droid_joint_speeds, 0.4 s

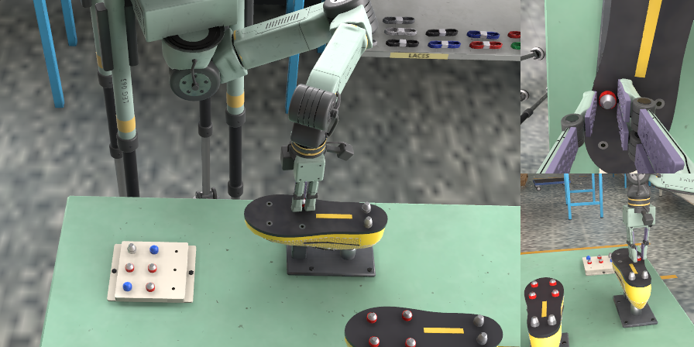R joints -75 114 71 110 61 98 -117, 628 96 156, 0 0 -100, 97 -23 0, 21. Torso joints 555. Base. Camera 1589 -390 1460, -61 25 -76, 34 94 4

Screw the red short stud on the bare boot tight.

[0.08, -0.21, -0.12, 0.00, 0.13, 0.19, 0.56, 0.93, -0.001, 0.000, 0.000, 0.000]
